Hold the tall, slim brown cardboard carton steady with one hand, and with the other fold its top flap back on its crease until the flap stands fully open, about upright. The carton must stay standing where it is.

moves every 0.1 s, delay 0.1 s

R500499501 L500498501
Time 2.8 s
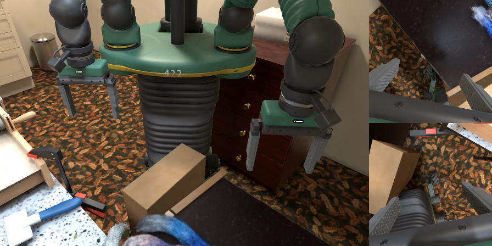C536 R440603400500600500400500507110e444484460 L551602349500600500400500507110e547504422

B497496504
B491486516
B483473530
B477462542
B473455549
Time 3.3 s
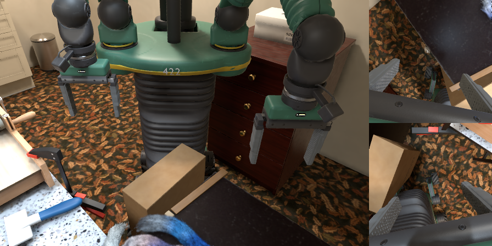C536 R440603402499600501400499501110e440484462 L554603359499600501400499500110e545504429

B472454551
L498499500 B474458547
B479466538
B486478526
B494491512
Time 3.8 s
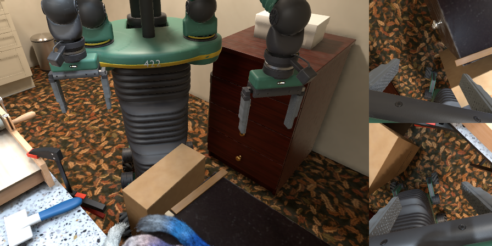C536 R432603409500600500401501484110e425484467 L552602385500600500401500484110e534504453

hold
hold
hold
hold
hold
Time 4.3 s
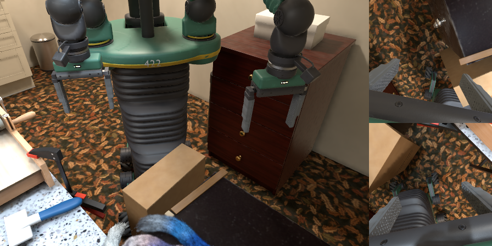C536 R434603408500600501402500483110e424484467 L555603386500600500402500482110e533504455

hold
hold
hold
hold
hold
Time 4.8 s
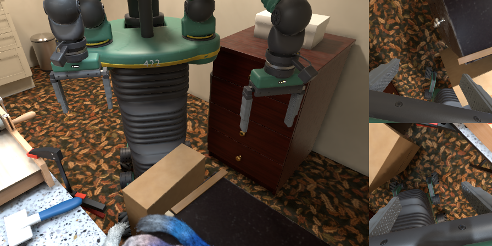C536 R433603408500600500401500483110e423484467 L554602386500600500402500483110e532504455

R508503503499497499460 L492502510499504500500
R517509505499494499460 L484506520499508501500
R524517508497492498460 L477512530498511502500
R528524509495491497460 L474518536496513503500
R529528509494491496460 L472523537494514503500
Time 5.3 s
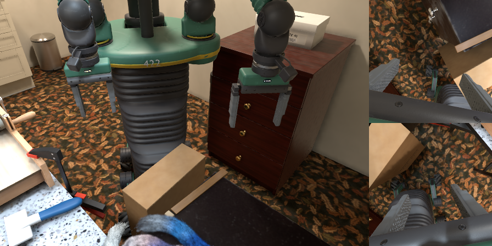C536 R441609410502600498403501474066e425484466 L547607395498600498400498495110e531499460

R527531508493492495460 L472526535494514504500
R526533506492492494460 L472530534493514505500
R524534505492492494470 L474532533492514505500
R523534505491492494500 L475533531490514505500
R522534505490492493500 L476534529489513506500
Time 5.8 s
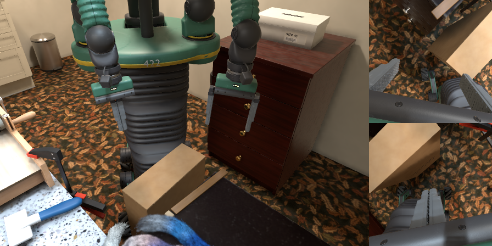C536 R455627414511598487409505460000e430489456 L533623413489598486403492522110e533493469

R521533504489492493500 L478533526488512506500
R519532503488492493500 L480531523488512506500
R517529502487493493500 L482528519487512506500
R515526502487494493500 L483526516486512506500
R512523501487494493500 L485523512485511505500
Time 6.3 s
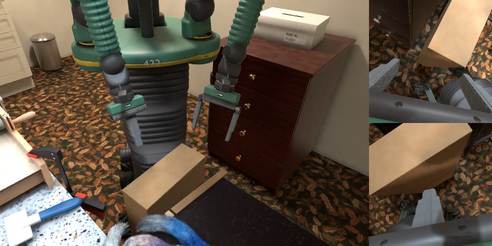C536 R465644415525592470416505446000e436502440 L522640425474592470411490545110e556504470

R510520500487494493500 L487520509484510505500
R508516499487494493500 L489517506484509506500
R506512499487495493500 L491513503485508505500
R503507499489496495500 L494508501487506504500
R500504498492498496500 L496504500491504503500
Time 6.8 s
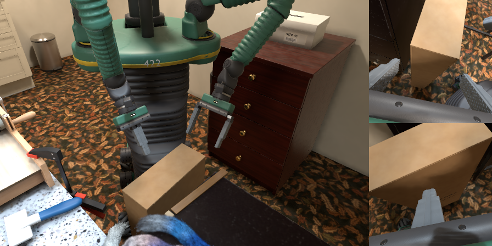C536 R470654415539580454422501437000e441522427 L517650428460578452421498561110e581529479

R499501499496499498500 L498501501495502501500
hold
L499499501500500500500
hold
hold
hold
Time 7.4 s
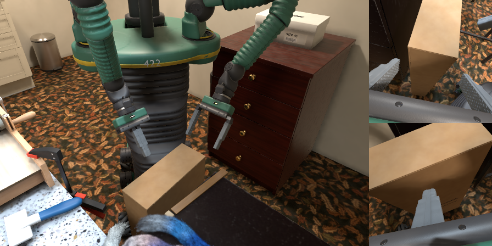C536 R470655414541577451423500436000e442528425 L516651428457574448423500564110e586537484

hold
R499498501 L498497501
hold
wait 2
L495508493500501500500
L490517486
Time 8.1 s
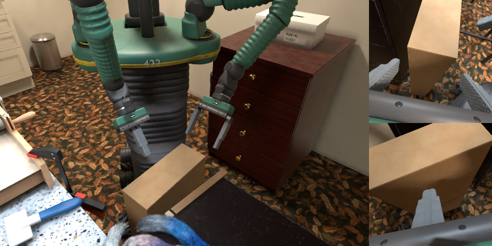C536 R470654414541577451423500436000e442527425 L516650428458574448423500564110e586537484

R499499500 L486523482
L485525481500500500500
L483526482
L484525483
L486522485
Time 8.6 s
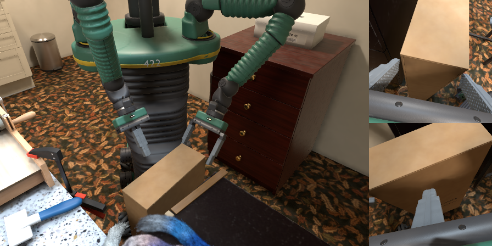C536 R470654414541577451423500436000e442527425 L509663419456574449424499565110e583550471

L489517488
L493508494
R499498501 L497501498
hold
hold
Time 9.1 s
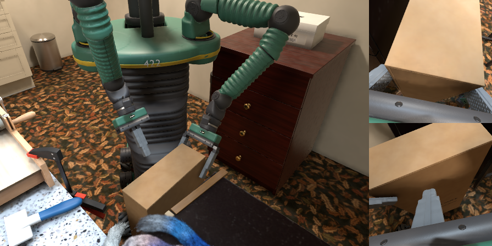C536 R470654414541577451423500436000e442527425 L504671414457574449424500564110e578558464

hold
R502502496 L500499501500500500460
R505504492500500499500 L500499501500500500460
R509504490 L499499501500500500460
R512503490 L499498501500500500490
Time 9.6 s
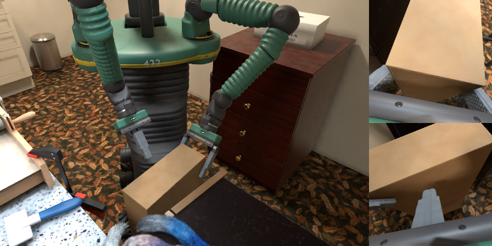C536 R472656412541576451423500436000e442528425 L505671414457574449424500564104e579558464

R512501490 L499498501500500500490
R511500491 L499499500500500500490
R510498492
R508497494
R504494496
